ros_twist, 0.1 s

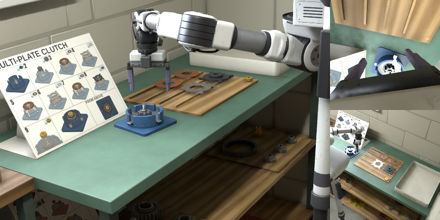R 726 110 96, 0 0 -100, -91 -42 0, 110. Base. Camera -336 1479 649, 56 -76 -35, -82 -58 -6

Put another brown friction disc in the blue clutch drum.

twist: {linear: {x: 0.093, y: -0.216, z: -0.021}, angular: {x: 0.00, y: 0.00, z: 0.00}}
gripper: {position: 0.110}
cmd_vel: {linear: {x: 0.000, y: 0.000}, angular: {z: 0.00}}
